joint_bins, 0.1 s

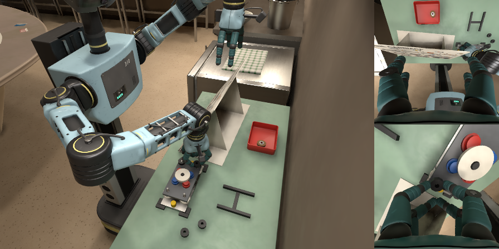R joints 96 38 -102 105 97 -77 -148, 438 -99 72, -6 9 -99, -83 -55 0, 19, tips 18 -17 131, 19 19 131, -19 6 127, -19 -6 127. L joints 126 14 -91 57 -63 115 -42, 491 88 402, 0 0 -100, 0 -100 0, 112, tips 19 66 131, 19 -66 131, -19 -66 131, -19 66 131. Torso joints 654. Base. Camera 640 -609 729, -30 68 -67, 93 37 -5

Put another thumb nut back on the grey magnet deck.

127 128 128 128 127 129 128 10 128 128 128 128 128 128 128 128 128 128 128 128 128 128 128 128 128 128 128 255 128 128 128 128 128 128 128 128 128 128 128 128 128 128 128 128
